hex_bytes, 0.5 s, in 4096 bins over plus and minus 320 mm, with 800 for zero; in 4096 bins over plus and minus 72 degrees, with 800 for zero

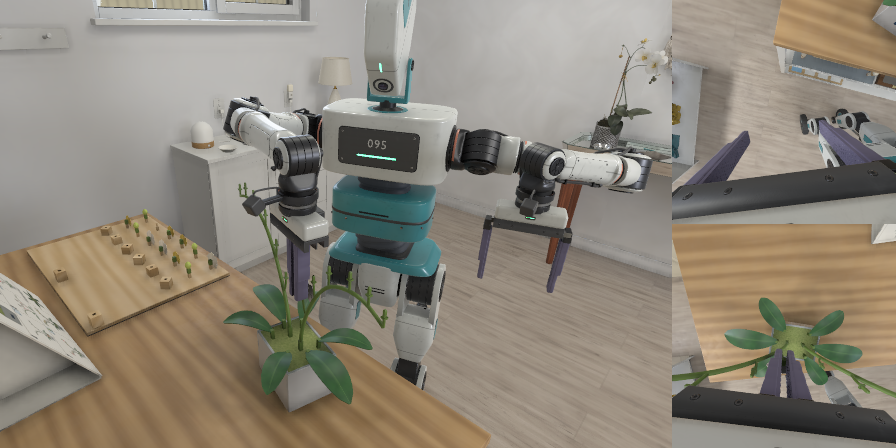R -60 458 669, -1 100 1, -53 -1 84, 9. L 393 495 784, 0 100 0, -93 0 36, 128. Base. Camera 713, 1 43 90, 100 -2 0

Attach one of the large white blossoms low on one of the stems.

7FF80080A800800800D09800800800800800800000800800800
